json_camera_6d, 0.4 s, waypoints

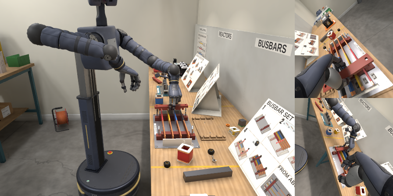R -95 -47 1089, 2 94 35, 76 -24 60, 25, tips 15 27 125, 21 67 125, 4 67 125, -13 67 121, -28 69 109. L 147 50 1308, -1 89 46, -2 -46 89, 25, tips 16 -25 124, 23 -66 126, 6 -65 125, -10 -43 56, -22 -42 51. Base. Camera 1464, -1 -93 -36
{"right": {"position": [-0.095, -0.047, 1.089], "rotation": [-0.649, -0.257, 0.716, 0.761, -0.240, 0.603], "gripper": 0.025, "thumb": [0.015, 0.027, 0.125], "index": [0.021, 0.067, 0.125], "middle": [0.004, 0.067, 0.125], "ring": [-0.013, 0.067, 0.121], "little": [-0.028, 0.069, 0.109]}, "left": {"position": [0.147, 0.050, 1.308], "rotation": [-1.000, 0.003, -0.018, -0.017, -0.463, 0.886], "gripper": 0.025, "thumb": [0.016, -0.025, 0.124], "index": [0.023, -0.066, 0.126], "middle": [0.006, -0.065, 0.125], "ring": [-0.010, -0.043, 0.056], "little": [-0.022, -0.042, 0.051]}, "base": [0.000, 0.000, 0.000]}

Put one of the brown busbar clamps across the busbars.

{"right": {"position": [-0.095, -0.047, 1.089], "rotation": [-0.649, -0.257, 0.716, 0.761, -0.239, 0.603], "gripper": 0.025, "thumb": [0.015, 0.027, 0.125], "index": [0.021, 0.067, 0.125], "middle": [0.004, 0.067, 0.125], "ring": [-0.013, 0.067, 0.121], "little": [-0.028, 0.069, 0.109]}, "left": {"position": [0.148, 0.052, 1.308], "rotation": [-1.000, -0.020, 0.006, 0.014, -0.447, 0.894], "gripper": 0.011, "thumb": [0.017, -0.045, 0.119], "index": [0.022, -0.055, 0.122], "middle": [0.006, -0.057, 0.122], "ring": [-0.011, -0.043, 0.056], "little": [-0.022, -0.042, 0.051]}, "base": [0.000, 0.000, 0.000]}
